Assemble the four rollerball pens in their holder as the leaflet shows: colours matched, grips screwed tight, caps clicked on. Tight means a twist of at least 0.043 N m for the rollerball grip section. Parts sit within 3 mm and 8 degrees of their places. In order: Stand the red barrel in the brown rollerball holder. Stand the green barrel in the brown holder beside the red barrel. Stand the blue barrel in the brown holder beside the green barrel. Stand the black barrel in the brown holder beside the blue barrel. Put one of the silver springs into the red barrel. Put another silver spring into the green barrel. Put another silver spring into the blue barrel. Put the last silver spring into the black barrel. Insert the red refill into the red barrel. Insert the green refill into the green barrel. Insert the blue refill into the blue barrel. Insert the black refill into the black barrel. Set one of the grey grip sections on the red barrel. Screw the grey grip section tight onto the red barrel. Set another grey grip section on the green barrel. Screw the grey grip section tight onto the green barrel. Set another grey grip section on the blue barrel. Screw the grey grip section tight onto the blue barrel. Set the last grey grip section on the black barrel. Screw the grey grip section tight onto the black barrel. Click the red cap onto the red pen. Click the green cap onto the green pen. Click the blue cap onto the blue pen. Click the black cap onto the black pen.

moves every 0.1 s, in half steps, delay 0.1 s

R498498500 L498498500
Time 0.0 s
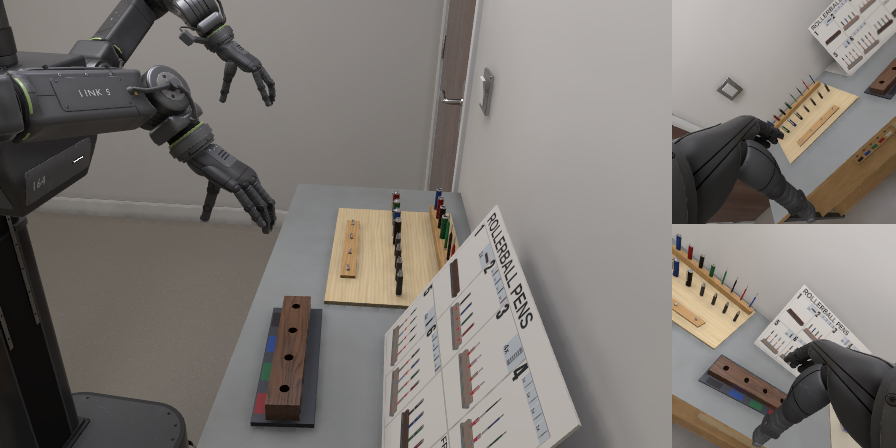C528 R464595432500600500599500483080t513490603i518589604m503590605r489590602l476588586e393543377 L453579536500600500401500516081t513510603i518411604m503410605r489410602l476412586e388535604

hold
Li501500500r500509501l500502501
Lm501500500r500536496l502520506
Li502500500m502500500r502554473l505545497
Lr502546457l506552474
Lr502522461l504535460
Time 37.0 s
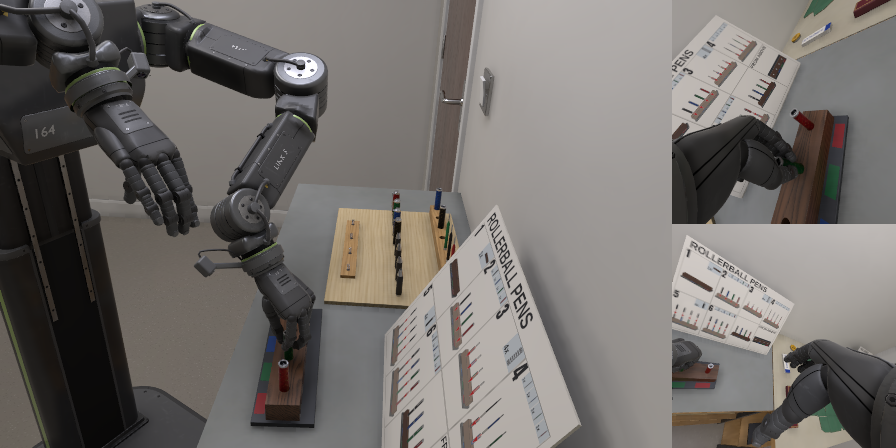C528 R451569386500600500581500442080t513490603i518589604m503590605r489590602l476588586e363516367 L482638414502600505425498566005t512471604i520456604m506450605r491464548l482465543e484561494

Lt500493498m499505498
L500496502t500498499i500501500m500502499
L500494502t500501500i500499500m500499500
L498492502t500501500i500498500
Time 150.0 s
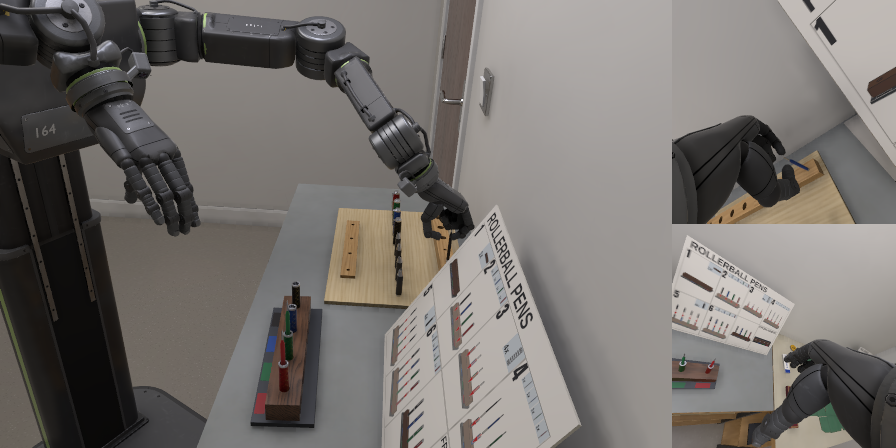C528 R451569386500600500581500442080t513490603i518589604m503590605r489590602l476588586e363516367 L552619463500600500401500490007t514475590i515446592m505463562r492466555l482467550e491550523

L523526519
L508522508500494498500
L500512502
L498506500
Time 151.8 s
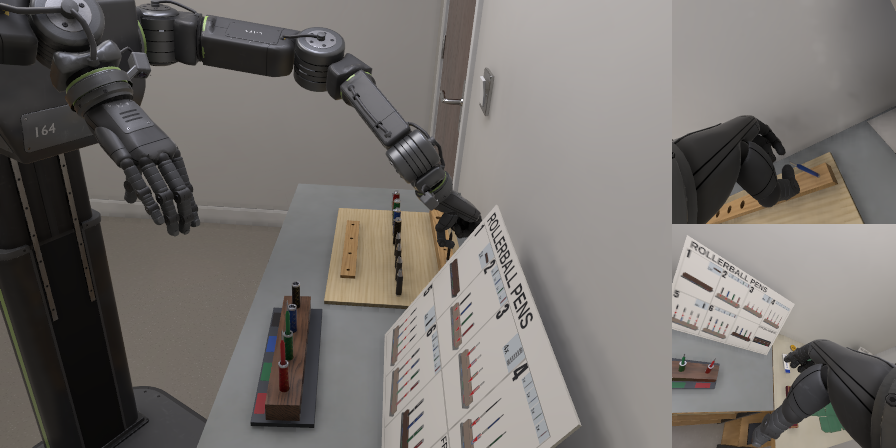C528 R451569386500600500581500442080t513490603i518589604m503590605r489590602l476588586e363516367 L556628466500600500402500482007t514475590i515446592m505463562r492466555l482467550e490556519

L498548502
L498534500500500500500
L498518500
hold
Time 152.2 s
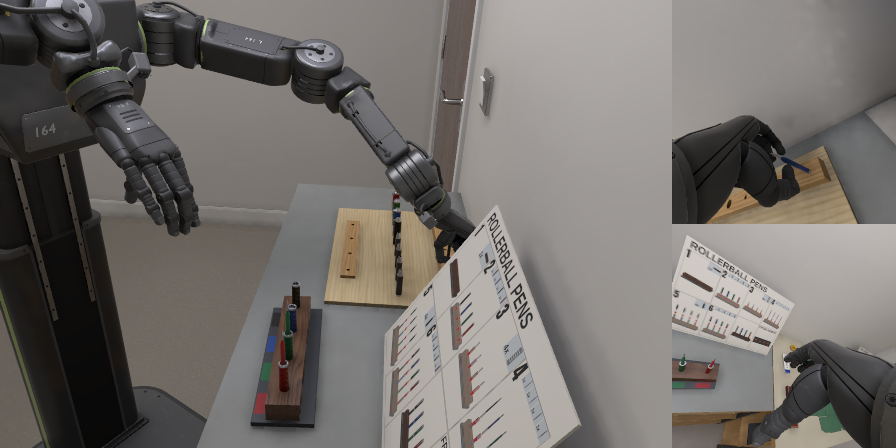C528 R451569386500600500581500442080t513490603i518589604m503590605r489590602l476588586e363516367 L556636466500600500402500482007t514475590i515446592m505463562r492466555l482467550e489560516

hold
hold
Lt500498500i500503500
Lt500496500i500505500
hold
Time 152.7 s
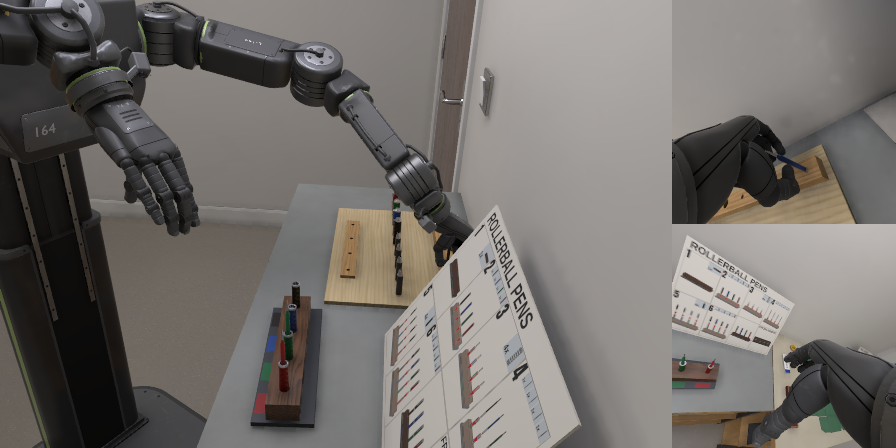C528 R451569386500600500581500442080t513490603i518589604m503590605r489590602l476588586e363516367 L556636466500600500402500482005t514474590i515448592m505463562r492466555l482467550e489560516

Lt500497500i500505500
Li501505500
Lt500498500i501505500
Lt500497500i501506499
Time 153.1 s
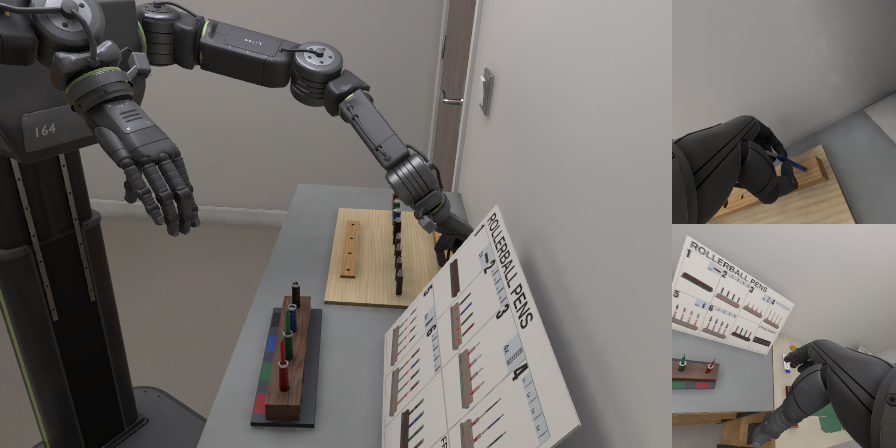C528 R451569386500600500581500442080t513490603i518589604m503590605r489590602l476588586e363516367 L556636466500600500402500482000t514471590i516454592m505463562r492466555l482467550e489560516

Lt500501500i500501499
Lt500498499i500503498m500500499
Lt501496497i501505497m500500497r500500498l501500498
Lt501493496i501506496
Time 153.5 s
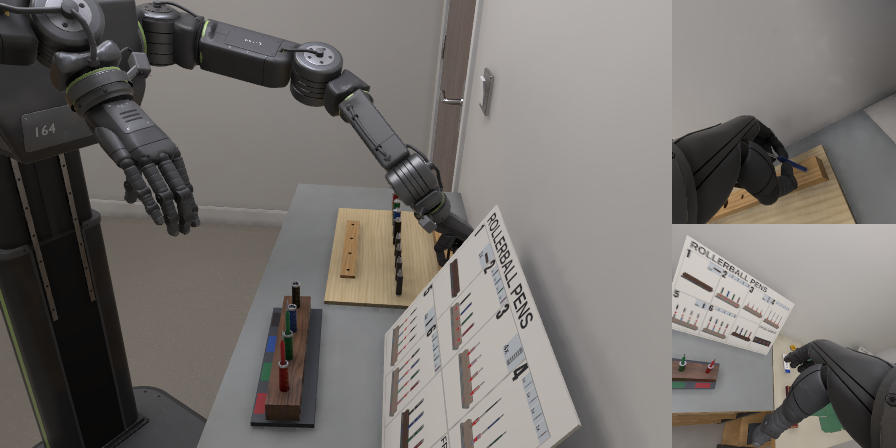C528 R451569386500600500581500442080t513490603i518589604m503590605r489590602l476588586e363516367 L556636466500600500402500482000t514470590i516455592m505463561r492466555l482467550e489560516

Lm500500497r500500497
Lt501493497i501506497m500500497l500500498
Lr500500498
Lm500500497r500500498l500500498
Lr500500498l501500498
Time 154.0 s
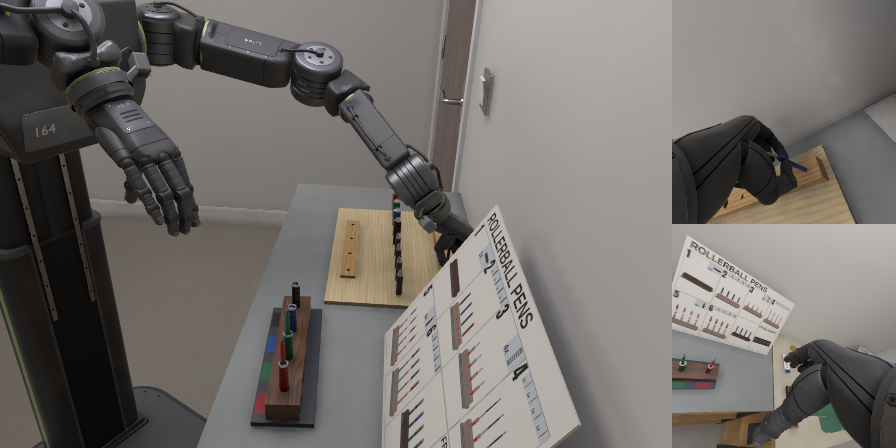C528 R451569386500600500581500442080t513490603i518589604m503590605r489590602l476588586e363516367 L556636466500600500402500482000t514470590i516455592m505463557r492467552l482467547e489560516

L496496500
L496484500m500500498r500500498l500499498
L496468500
L494452500500502500500
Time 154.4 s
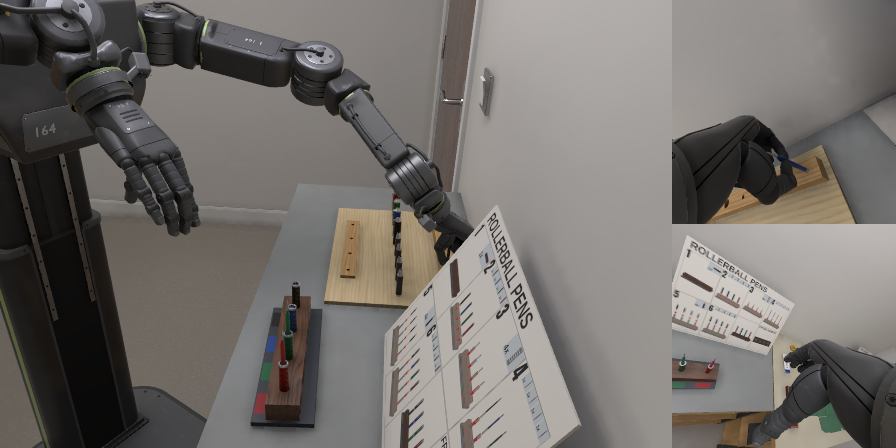C528 R451569386500600500581500442080t513490603i518589604m503590605r489590602l476588586e363516367 L556633466500600500402500482000t514469590i516455592m505463554r492467549l482466544e490559517

L486444497500506502500i501507496m500499498r500499498l500499498e505464520
L465446486500516502500e507462524
L441454473500524502500e504464532
L420464462500530500500e502472532
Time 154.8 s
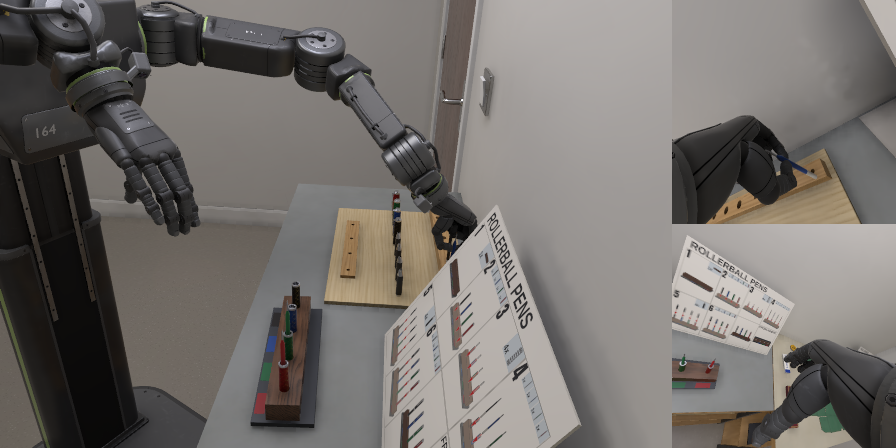C528 R451569386500600500581500442080t513490603i518589604m503590605r489590602l476588586e363516367 L551625464500600500401500490000t514469590i516455592m505462553r492466548l482465543e491553522

L408470457500532500500r499499499e501474524
L402474455500532500500
L399476453500534502500
L399476453500534502500
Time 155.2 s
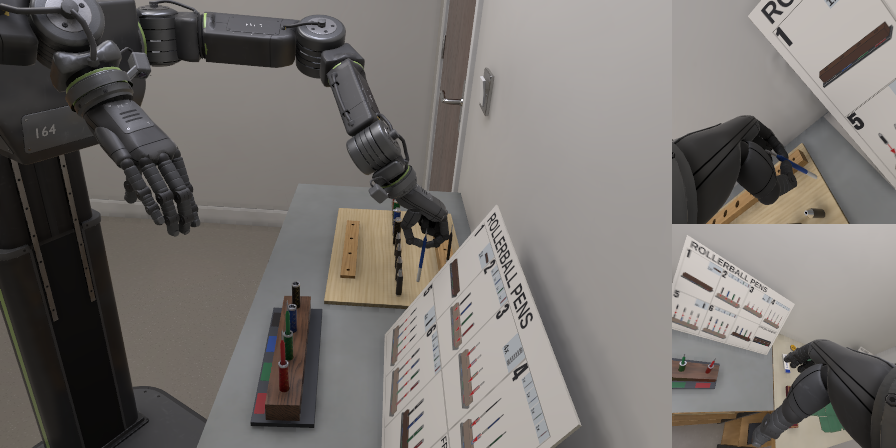C528 R451569386500600500581500442080t513490603i518589604m503590605r489590602l476588586e363516367 L535620456501600500400501509000t514469590i516455592m505462553r491465547l482465543e491549527

L401476453500534502500
L401476453500534502500
L401476453498534502500e501486488
L401476453498534502500e503486482
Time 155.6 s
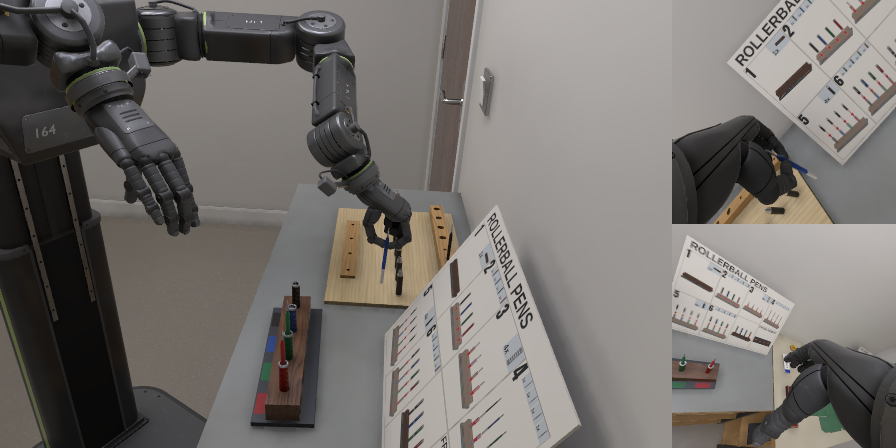C528 R451569386500600500581500442080t513490603i518589604m503590605r489590602l476588586e363516367 L518616447500600500404500530000t514469590i516455592m505462553r491465547l482465543e491547527

L399476453500534502500e501486478
L399476453500534502500e501490474
L401476453500534502500e500488470
L403476453500532500500e500486466
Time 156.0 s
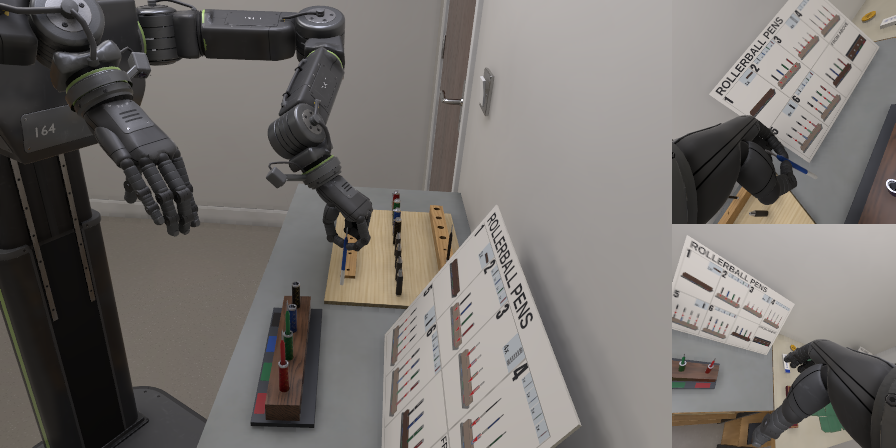C528 R451569386500600500581500442080t513490603i518589604m503590605r489590602l476588586e363515367 L501612439500600500413500549000t514469590i516455592m505462553r491465547l482465543e491544523

L410478457500532500500e498490460
L422490464500528500500e498494464
L438504471500522502500
L461514484500514502500
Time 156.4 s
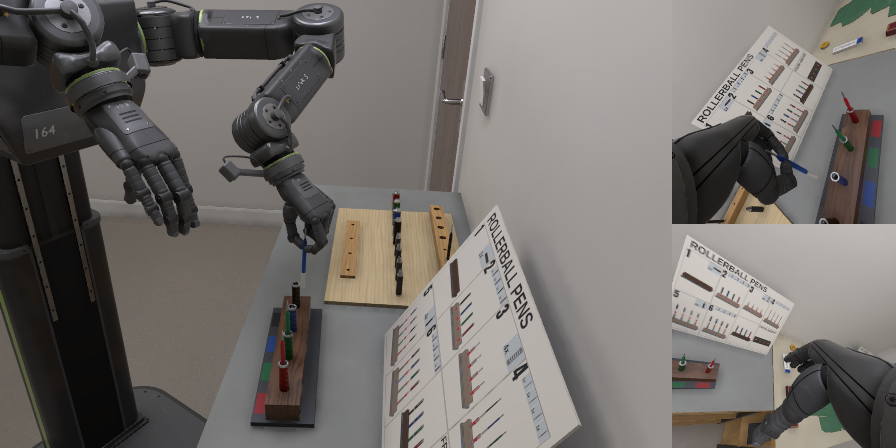C528 R451569386500600500581500442080t513490603i518589604m503590605r489590602l476588586e363516367 L487610432500600500422500563000t514469590i516455592m505462553r491465547l482465543e491543516

L480518493500510502500
L492514500
L496508500498502500500
L498502502
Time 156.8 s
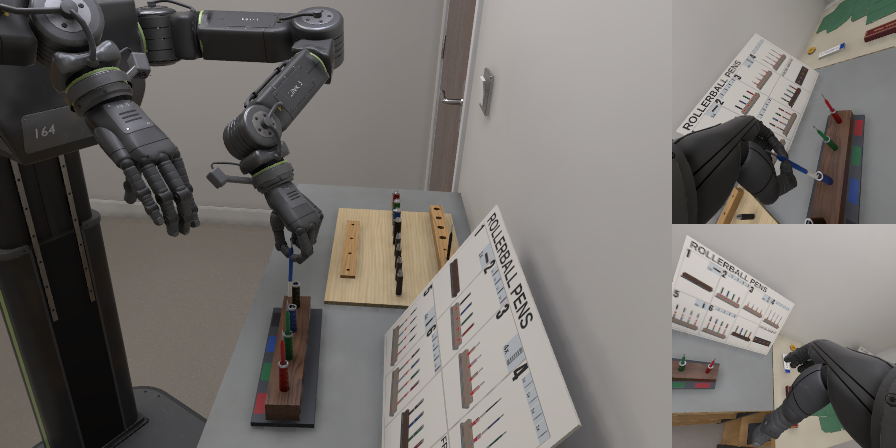C528 R451569386500600500581500442080t513490603i518589604m503590605r489590602l476588586e363516367 L484613431500600500425499566000t514469590i516455592m505462553r491465547l482465543e491545515

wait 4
L500500502
hold
L500498502
L500498502
hold
hold
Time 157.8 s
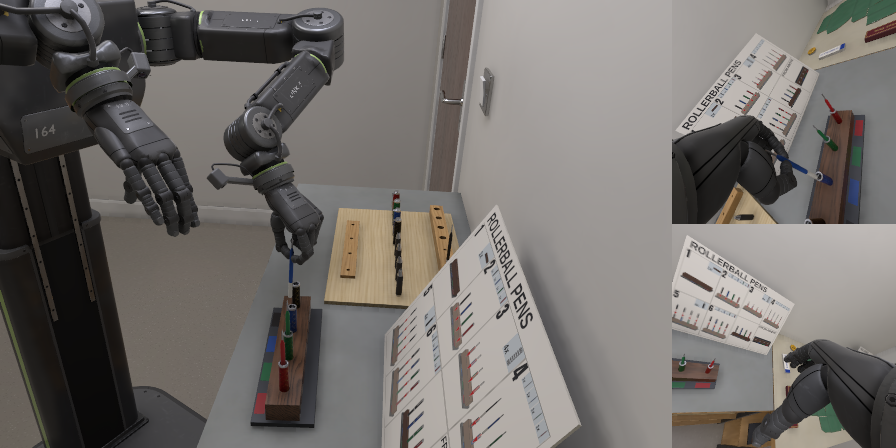C528 R451569386500600500581500442080t513490603i518589604m503590605r489590602l476588586e363516367 L484613431500600500425500566000t514469590i516455592m505462553r491465547l482465543e491545515

L502508500
L504518496500500498500
L502524498498500498500
L498526500498500496500
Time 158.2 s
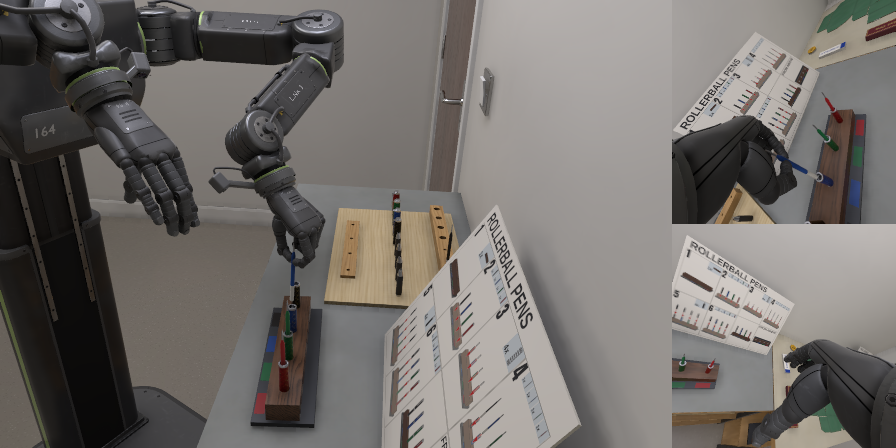C528 R451569386500600500581500442080t513490603i518589604m503590605r489590602l476588586e363516367 L485615430500600500425500566000t514469590i516455592m505462553r491465547l482465543e491546515

L496532502
L496542502496500496500
L494550504496500496500
L494554504496500494500e498532494
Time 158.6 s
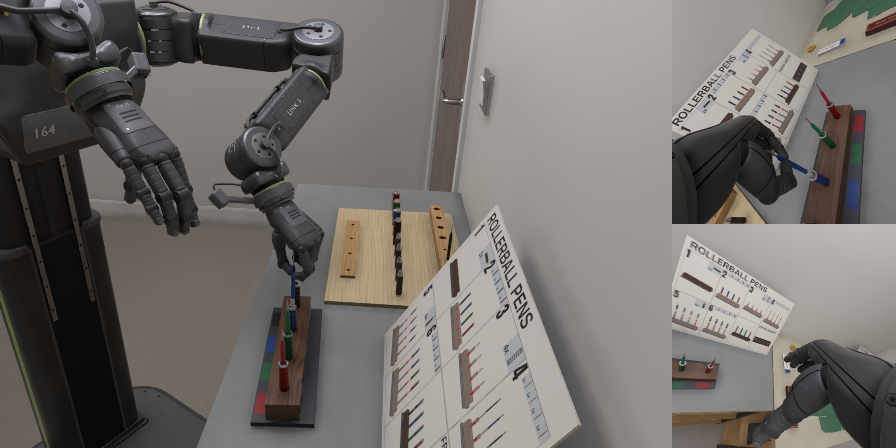C528 R451569386500600500581500442080t513490603i518589604m503590605r489590602l476588586e363516367 L485622431502600498425503566000t514469590i516455592m505462553r491465547l482465543e490551514

L496546504
L496534504498500496500
L498516504498500498500
L498506502
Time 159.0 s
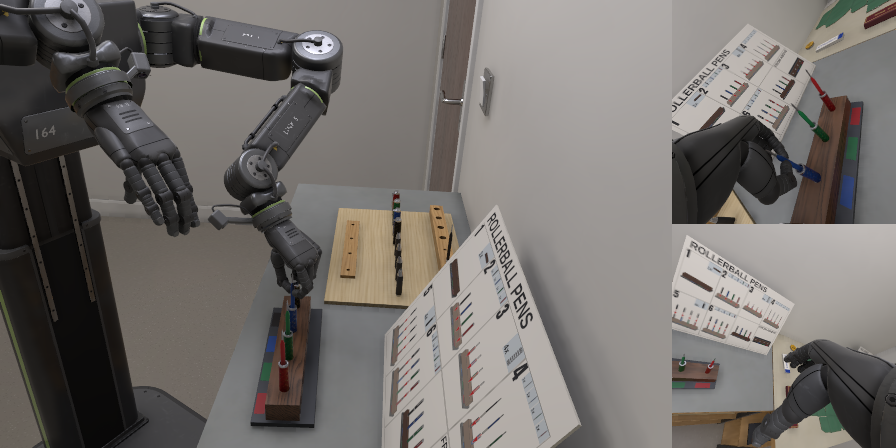C528 R451569386500600500581500442080t513490603i518589604m503590605r489590602l476588586e363516367 L484629431505600497425506566000t514469590i516455592m505462553r491465547l482465543e490555513

hold
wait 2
Lt501497498i501504498
L498496502t500500501i500501500
L498494502t500501500i500499500
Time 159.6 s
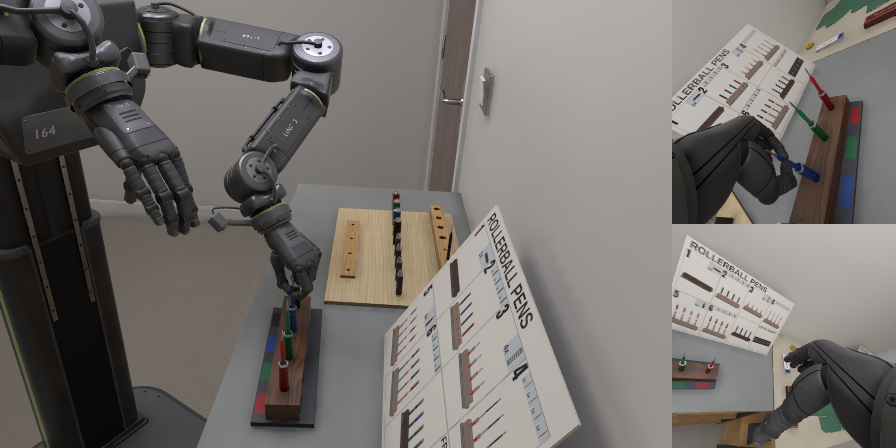C528 R451569386500600500581500442080t513490603i518589604m503590605r489590602l476588586e363516367 L484629431505600496425506566000t515470590i516455592m505462553r491465547l482465543e490556513

L498492502t500502500i500498500
L498482502t500502499i500497499
L500470502t500503500i499497500
L500448502t500505501i499493500m500501504r500501503l500501503
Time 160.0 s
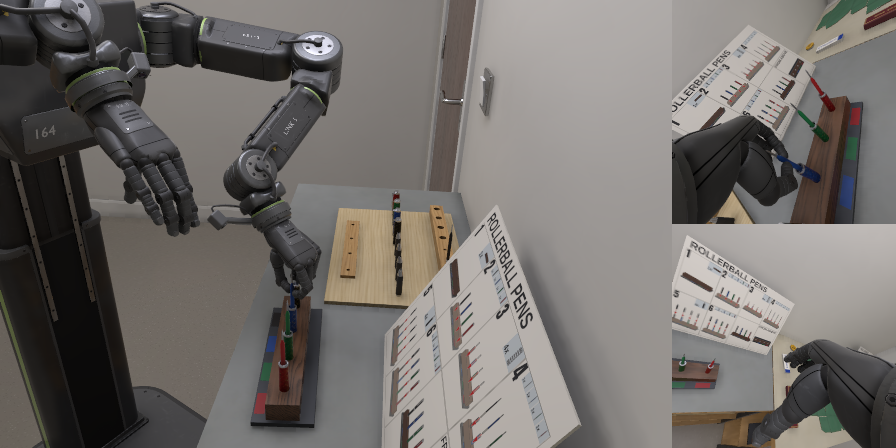C528 R451569386500600500581500442080t513490603i518589604m503590605r489590602l476588586e363516367 L484627431505600496425506566002t514472590i516453592m505462553r491465547l482465543e490554514

L502434504500498500500t500503501i499494500m500500505e505458512
L513436513500494500500m500500505r500501506l500502505e505456520
L529450527500486502500m500500505
L552474545500478502500m500500504l500500503
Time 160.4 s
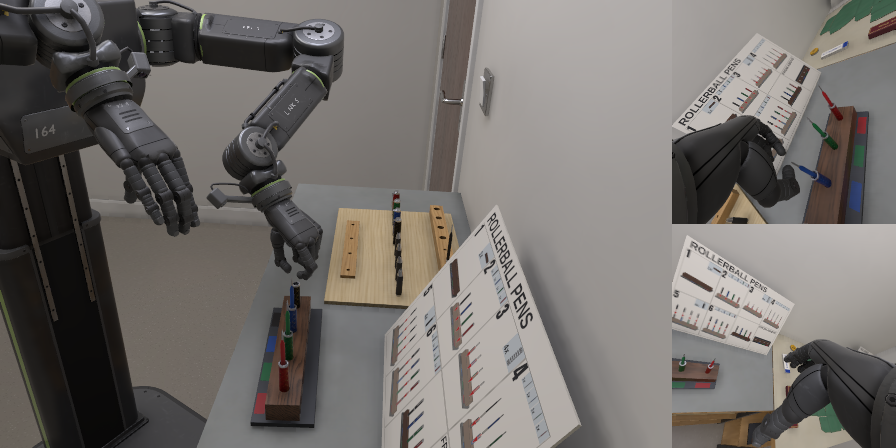C528 R451569386500600500581500442080t513490603i518589604m503590605r489590602l476588586e363516367 L486617432505600496424506564008t514475591i515446592m505463558r491466551l482467547e491548517

L571490560500474502500m500500502r500500502l501500501
L586500572502470502500m500500502r500500502l501500501e501494562
L592504577502468502500l501500501e497494560
L594504579502468502500l500500501e495496558
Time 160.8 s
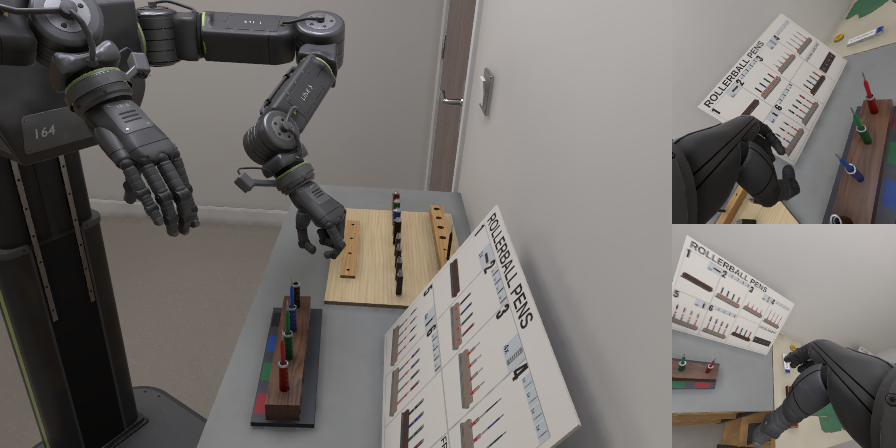C528 R451569386500600500581500442080t513490603i518589604m503590605r489590602l476588586e363516367 L499615442504600497414505551008t514475591i515446592m505463561r491466554l482467549e491547528

L594506581500466502500m500500501r500500501l500500501e493502558
L594506581500466500500e493500552
L594506581500466500500e492502542
L594504579502468500500e494500532
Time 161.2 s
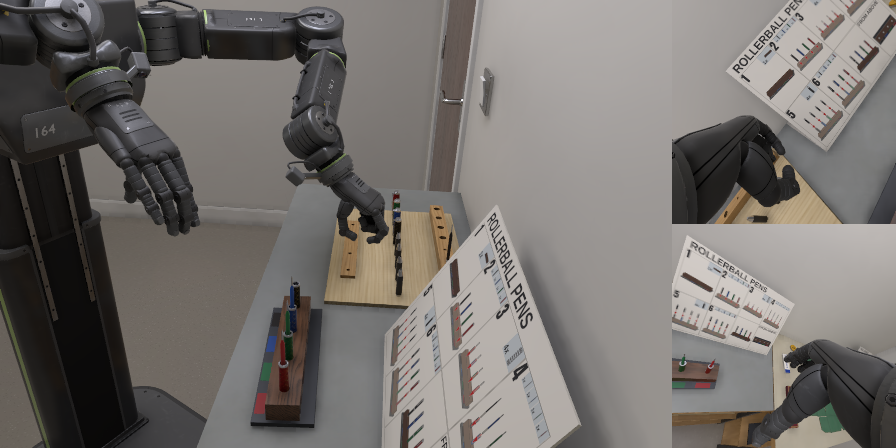C528 R451569386500600500581500442080t513490603i518589604m503590605r489590602l476588586e363516367 L516617456503600498406503533008t514475591i515446592m505463562r491466555l482467550e490546538

L594506579502468502500e493502528
L594506579502466502500e495502520
L594504579502466502500e497502514
L594504579502466500500
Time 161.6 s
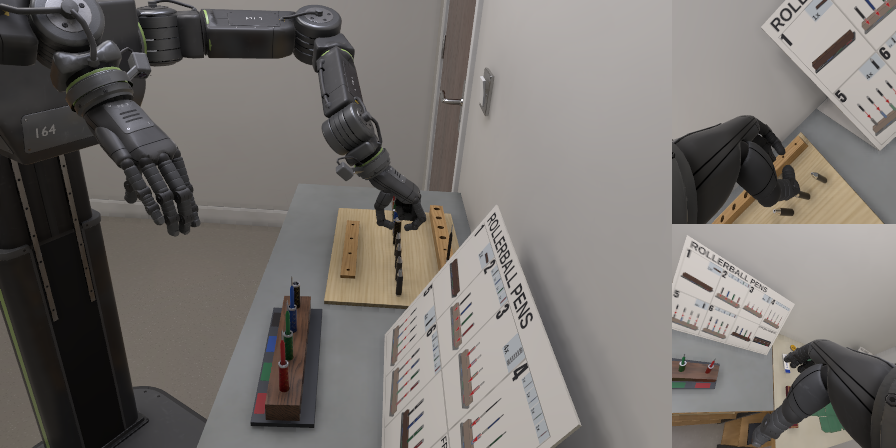C528 R451569386500600500581500442080t513490603i518589604m503590605r489590602l476588586e363516367 L533618470501600499401501513008t514475591i515446592m505463562r491466555l482467550e488547542

L594504577500468500500
L588504574500468500500
L580506568500472500500
L563514555502476500500
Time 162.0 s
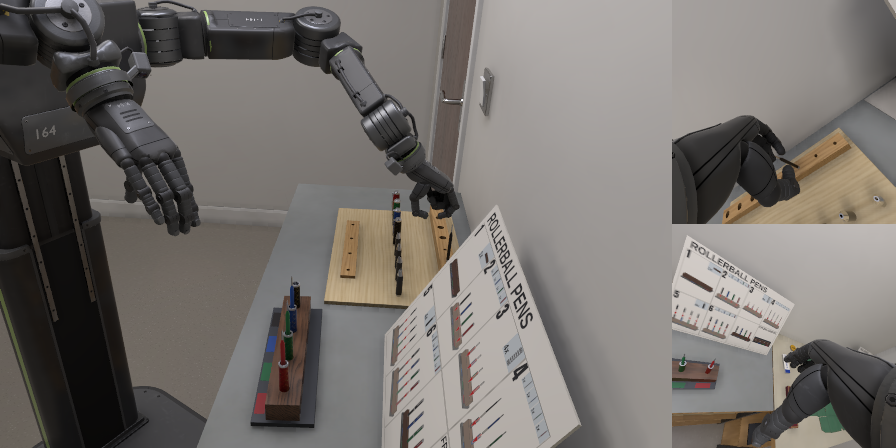C528 R451569386500600500581500442080t513490603i518589604m503590605r489590602l476588586e363516367 L552619485500600500400500491008t514475591i515446592m505463562r491466555l482467550e488548543

L546522540502480500500
L525526521e505510476
L511522509500492498500
L500514502
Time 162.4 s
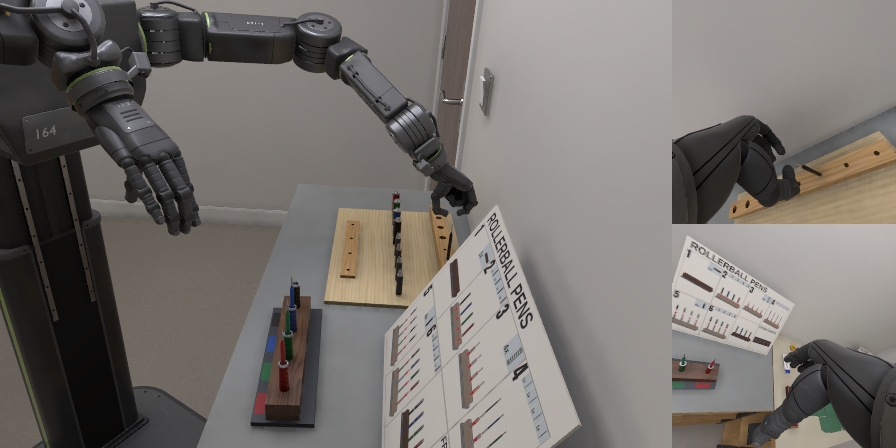C528 R451569386500600500581500442080t513490603i518589604m503590605r489590602l476588586e363516367 L558623490499600500402499483008t514475591i515446592m505463562r491466555l482467550e489550540

hold
L498502500
hold
hold
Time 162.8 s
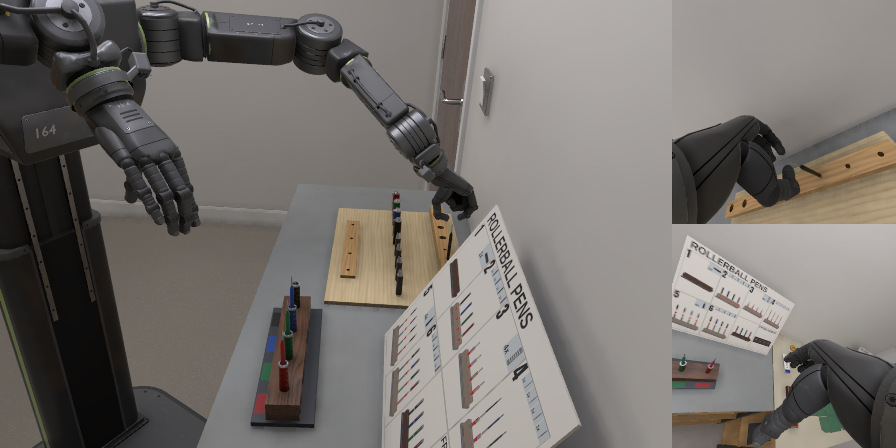C528 R451569386500600500581500442080t513490603i518589604m503590605r489590602l476588586e363516367 L558625490500600500402500481008t514475591i515446592m505463562r491466555l482467550e489551540

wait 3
L496496500
L494496498
hold
hold
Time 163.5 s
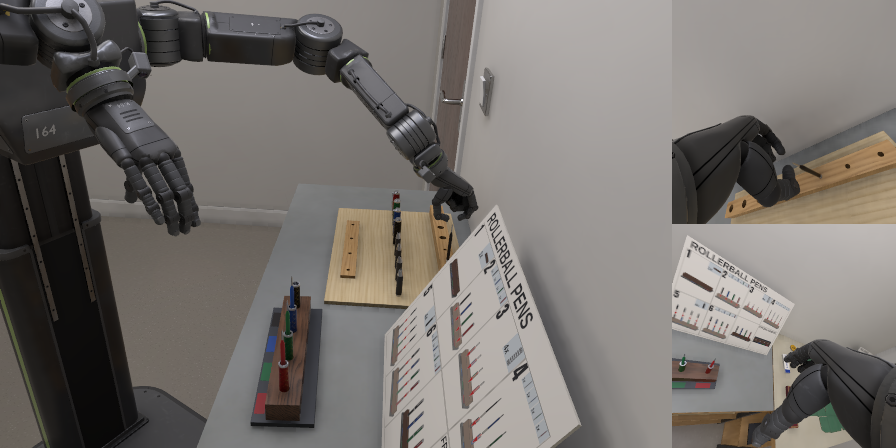C528 R451569386500600500581500442080t513490603i518589604m503590605r489590602l476588586e363516367 L558625490500600500402500481008t514475591i515446592m505463562r491466555l482467550e489551540

hold
L498512500
L498526500
L498544498
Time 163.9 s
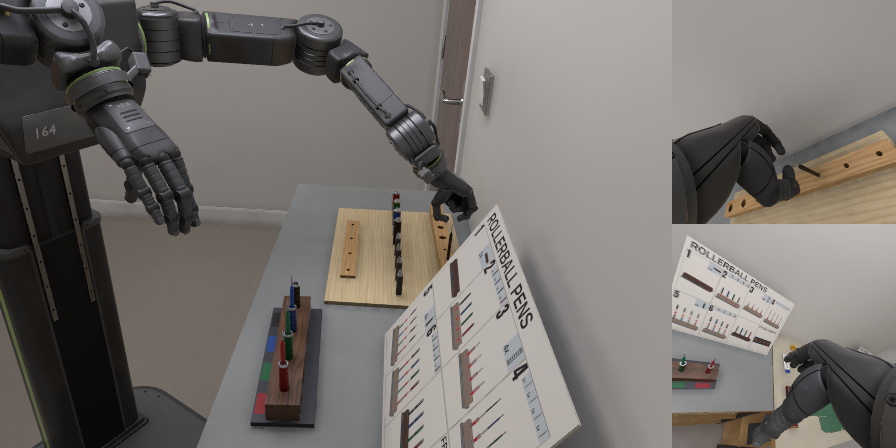C528 R451569386500600500581500442080t513490603i518589604m503590605r489590602l476588586e363516367 L558627490500600500402500481008t514475591i515446592m505463562r491466555l482467550e489552539

L498554500
L498548500
L498534500
L496518500
